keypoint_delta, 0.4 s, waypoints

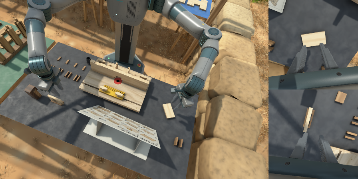R -348 823 404, 1 100 1, 21 -1 98, 35. L 363 818 352, 0 100 0, -21 0 98, 40. Base. Camera 1748, 11 87 48, 99 -13 0

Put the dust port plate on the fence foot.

R457520487491500500505500496 L500500500 B500499500
